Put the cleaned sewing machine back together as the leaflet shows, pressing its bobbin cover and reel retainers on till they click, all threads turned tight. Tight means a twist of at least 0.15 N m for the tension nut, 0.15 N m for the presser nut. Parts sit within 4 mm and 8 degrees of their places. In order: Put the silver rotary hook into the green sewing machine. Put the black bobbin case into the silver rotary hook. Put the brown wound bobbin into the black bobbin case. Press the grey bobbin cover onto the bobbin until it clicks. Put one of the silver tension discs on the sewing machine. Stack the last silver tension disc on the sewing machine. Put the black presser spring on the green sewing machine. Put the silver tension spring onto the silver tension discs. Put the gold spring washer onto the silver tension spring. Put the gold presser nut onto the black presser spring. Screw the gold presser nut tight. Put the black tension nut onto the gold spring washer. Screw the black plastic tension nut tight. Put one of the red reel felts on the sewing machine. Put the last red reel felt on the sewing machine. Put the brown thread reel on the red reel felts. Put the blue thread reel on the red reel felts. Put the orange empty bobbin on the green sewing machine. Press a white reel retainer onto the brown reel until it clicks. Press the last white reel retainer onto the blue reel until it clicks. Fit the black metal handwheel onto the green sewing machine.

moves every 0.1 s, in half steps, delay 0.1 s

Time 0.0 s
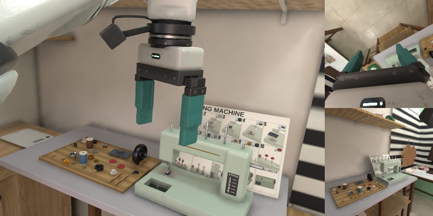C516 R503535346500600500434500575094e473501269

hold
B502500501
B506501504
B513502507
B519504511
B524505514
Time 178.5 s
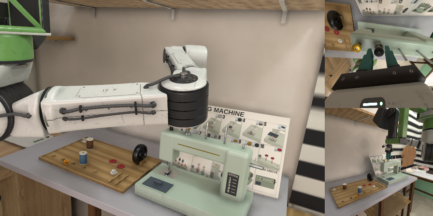C516 R527573461500600500598500478035e513529377

hold
hold
R500500500
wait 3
R500500500500544500500e499494497
R500500500500590500500
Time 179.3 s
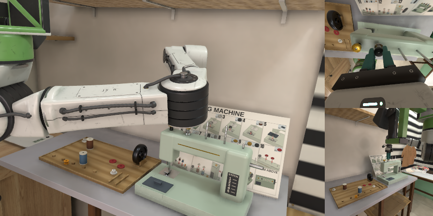C516 R527573461500600500598500478024e513529377

R500500500502610501500e498486495
R500500500502610501500
R500500500500610500500e497484496
R500500500500610500500
R500500500500610500500e497486496
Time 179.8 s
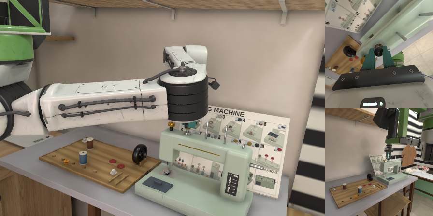C516 R527573461500600500542500409024e513526377

R500500500500610500500e496480498
R500500500500610500500
R500500500500610500500e496482498
R500500500500610500500
R500500500500610500500e496478500
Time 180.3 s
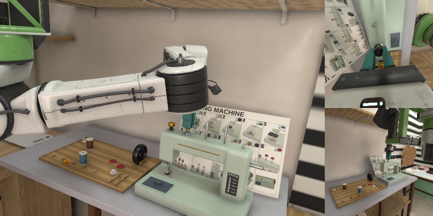C516 R527573461500600500446500416024e512521376

R500498500500610500500
R500498500500610500500
R500498500500610500500e494476499
R500498500500610500500
R500498500500610500500e493474501
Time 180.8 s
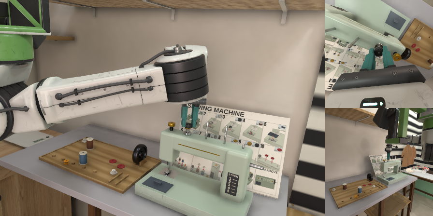C516 R527573461500600500400500500024e511516376

R500498500500610500500
R500498500500610500500e492474502
R500498500500610500500
R500498500500610500500e497490501
R500498500500610500500
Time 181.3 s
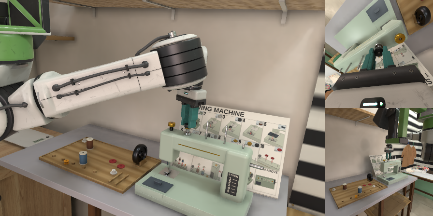C516 R527573461500600500446500584024e509510377

R500498500500610500500
R500498500500610500500e503510499
R500498500500610500500
R500498500500610500500
R500498500500610500500
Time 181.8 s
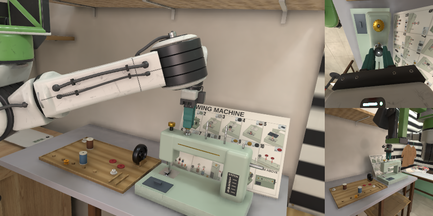C516 R527573461500600500543500591024e509510377

R500498500500604500500e491474504
R500498500500566500500
R500498500500526500500
hold
hold
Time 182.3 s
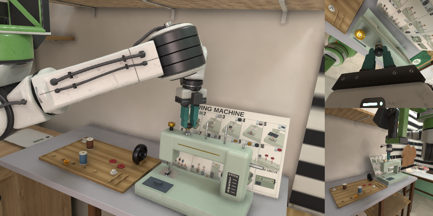C516 R527573461500600500591500542024e507506377

R500498500500498500511
hold
hold
hold
hold
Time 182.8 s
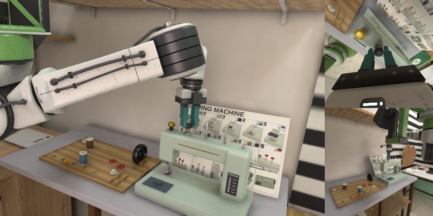C516 R527573461500600500591500542034e507506377

hold
R501500498500494500500
R501500498500456500500
R498500499500414500500e506518497
R498500499500394500500
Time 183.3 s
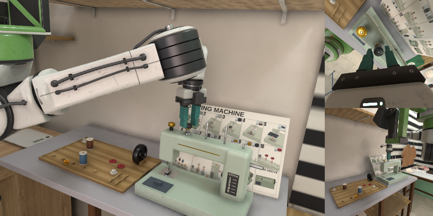C516 R527573461500600500579500561035e508507377

R500498500500390500500
R500500500500390500500e508526498
R500500500500390500500
R500498500500390500500
R500500500500390500500e506522501
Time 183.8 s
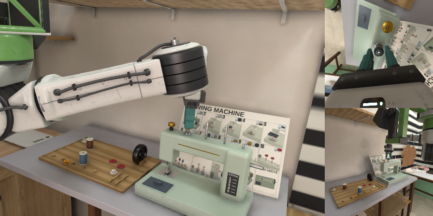C516 R527573461500600500492500600035e510514376

R500500500498390499500
R498500499498390499500e504520500
R500500500500390500500
R500498500500390500500e504516502
R500500500500390500500
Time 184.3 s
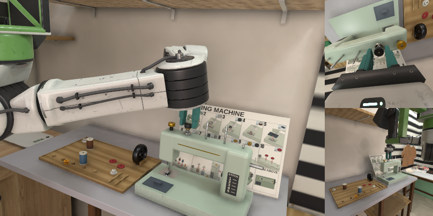C516 R527573461500600500411500546035e512520376

R497498501500390500500e503516499
R498500499500390500500
R500500500500390500500e502512501
R500500500500390500500
R500498500500390500500
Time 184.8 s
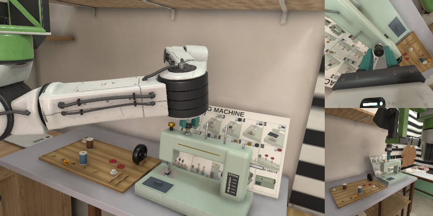C516 R527573461500600500413500450035e512525376

R500500500500390500500e501512498
R500500500501390498500
R500498500501390498500
R500500500500390500500e502512505
R500500500500390500500
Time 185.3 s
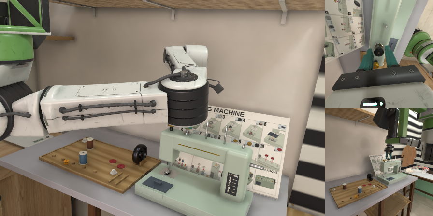C516 R527573461500600500496500400035e513529377

R498498499500390500500e497480496
R498500499500390500500e497476496
R501498498501390498500
R500500500500390500500e501512498
R500498500500398500500
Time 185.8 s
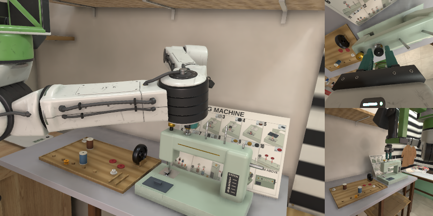C516 R527573461500600500582500443035e513527377

R500498500500434500500
hold
hold
R498500499500500500481
hold
R500500500
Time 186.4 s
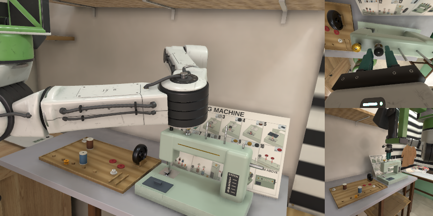C516 R527573461500600500598500479035e513529377

hold
hold
hold
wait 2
R500500500500542500500e499492497
R500500500500584500500
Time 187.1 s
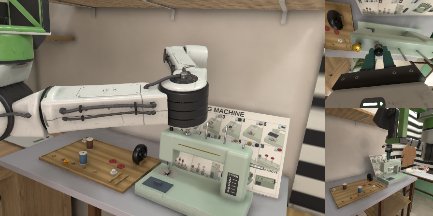C516 R527573461500600500598500479024e513529377

R500500500500604500500e498484499
R500498500500604500500
R500498500500604500500e497484496
R500498500500604500500
R500498500500604500500e497484496
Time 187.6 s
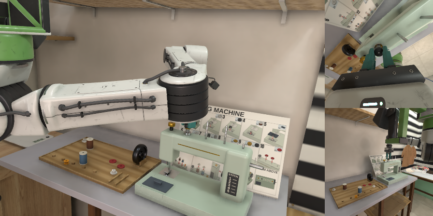C516 R527573461500600500547500412024e513526377

R500498500500604500500
R500498500500604500500e496482498
R500498500500604500500
R500498500500604500500e496482498
R500498500500604500500
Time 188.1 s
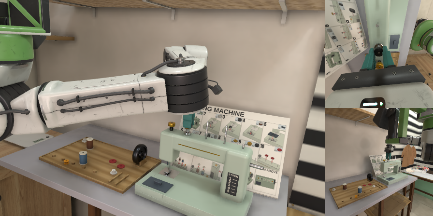C516 R527573461500600500456500410024e512522376

R500498500500604500500e496480500
R500498500500604500500
R500498500500604500500e495476502
R500498500500604500500
R500498500500604500500e495478502
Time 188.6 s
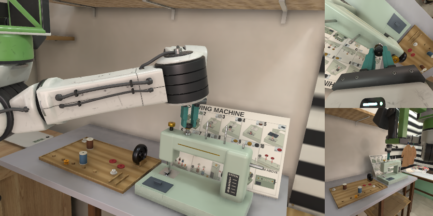C516 R527573461500600500401500484024e511517376

R500498500500604500500
R500498500500604500500e492474502
R500498500500604500500
R500498500500604500500e492474502
R500498500500598500500e496486500
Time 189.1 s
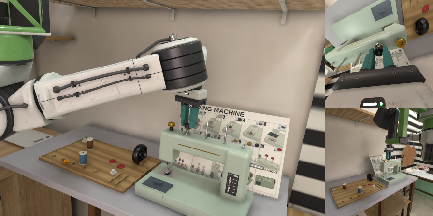C516 R527573461500600500429500571024e509511377

R500498500500572500500e503508499
R500498500502544501500
R500498500502530501500
R500498500500526500500
R500498500500520500500
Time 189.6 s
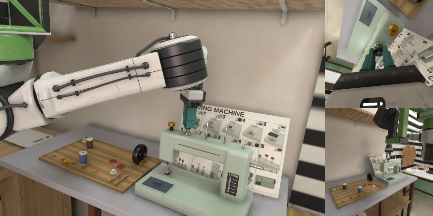C516 R527573461500600500480500598024e509511377

R500498500500514500500
R500498500500510500500
R500498500500510500500
R500498500500510500500
R500498500500510500500
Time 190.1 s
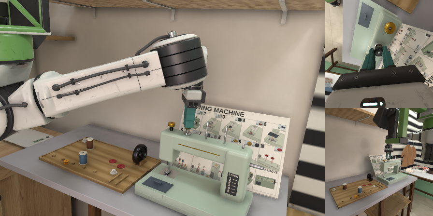C516 R527573461500600500493500600024e509510377

R500498500500510500500
R500498500500510500500
R500498500500510500500
R500498500500510500500
R500498500500510500500
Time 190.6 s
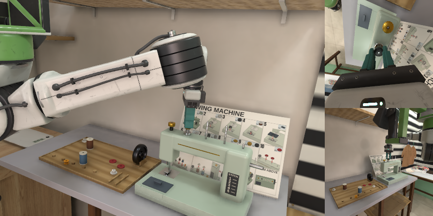C516 R527573461500600500501500600024e509510377

R500498500500510500500
R500498500500510500500
R500498500500510500500
R500498500500510500500
R500498500500510500500
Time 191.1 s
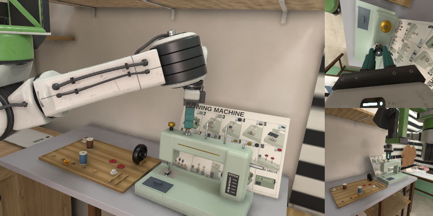C516 R527573461500600500509500600024e509510377

R500498500500512500500
R500500500500500500500
hold
hold
hold
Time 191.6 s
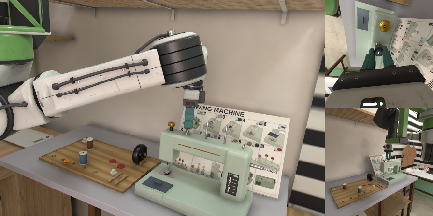C516 R527573461500600500512500599024e509510377

hold
R500500500500504500500
R500500500500508500500
R500500500500508500500
hold
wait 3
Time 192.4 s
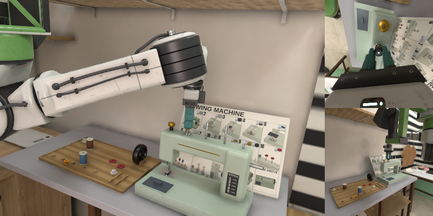C516 R527573461500600500515500599024e509510377

R500500500500502500512
hold
hold
hold
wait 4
R492470502500500500506
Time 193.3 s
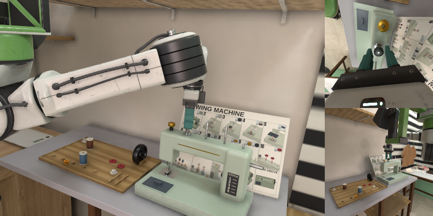C516 R527573461500600500516500599036e509510377

R481446510500498500500e498496504
R450458525500490500500e500504516
R422492540500478500500e500506530
R410514545500468500500e500506538
R416526543500464500500e501512541
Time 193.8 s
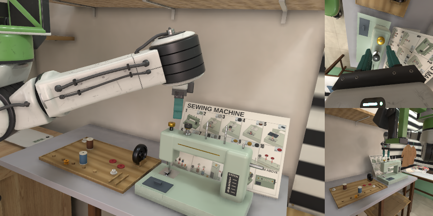C516 R515566467500600500505500600042e508509380

R422540540500462500500e502522542
R426548537500460500500e502528542
R431554536500462500500e502532542
R432560534502462501500e501536544
R435564533502460501500e500538543
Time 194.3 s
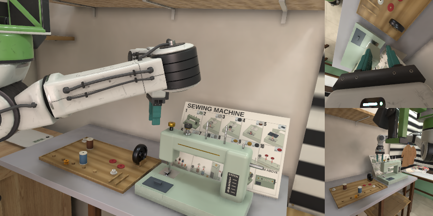C516 R495578477501600500471501596042e509515391

R438566530500460500500
R440566531500462500500
R440566531500462500500
R438568530500462500500
R438568530502462501500e485542553
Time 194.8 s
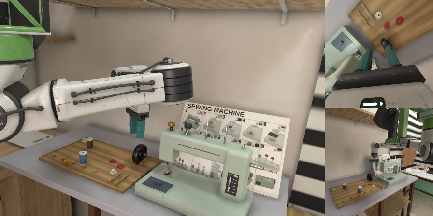C516 R479596486500600500439501579042e508526404

R440566531502462501500e482536550
R440566531502462501500
R436570531500464500500
R435570533500470500500
R445562527500482500500
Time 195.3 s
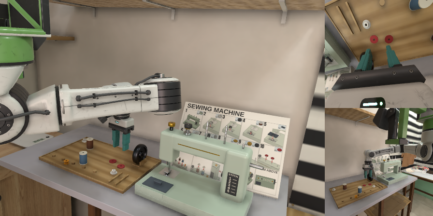C516 R462614494500600500416500554042e503537418

R459546521e477528535
R478524511e489508517
Re495502504
hold
hold
